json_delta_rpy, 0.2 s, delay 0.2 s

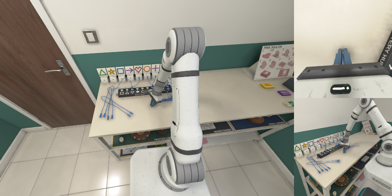R 495 58 14, -10 23 -97, 92 40 0, 5. Base. Camera 1 143 687, 64 -6 -76, -9 -100 0

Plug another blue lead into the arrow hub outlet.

{"arm": {"position": {"x": -2.7, "y": 1.3, "z": 2.6}, "grip": 0.00}}
